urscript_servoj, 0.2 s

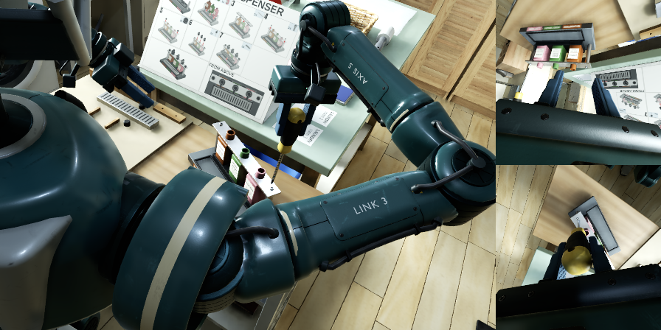R joints 108 51 -90 105 -75 101 -158, 431 -228 1089, -1 1 -100, -55 83 1, 33. L joints 91 59 -92 122 87 -43 5, 453 96 1021, 35 -62 -70, 87 50 0, 45. Torso joints 395. Base. Camera -165 -300 1536, 71 16 -69, 37 -91 16
servoj([1.8917, 0.8984, -1.5713, 1.8352, -1.3010, 1.7554, -2.7616]) # right
rq_move(179) # right
servoj([1.5917, 1.0286, -1.6076, 2.1348, 1.5128, -0.7545, 0.0802]) # left
rq_move(150) # left
set_torso([0.395])
set_base([0.000, 0.000, 0.0000])

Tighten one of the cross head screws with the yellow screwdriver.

servoj([1.8893, 0.8957, -1.5714, 1.8263, -1.3040, 1.7561, -2.7675]) # right
rq_move(254) # right
servoj([1.5924, 1.0292, -1.5905, 2.1357, 1.5234, -0.7691, 0.0793]) # left
set_torso([0.390])
set_base([0.000, 0.000, -0.0004])
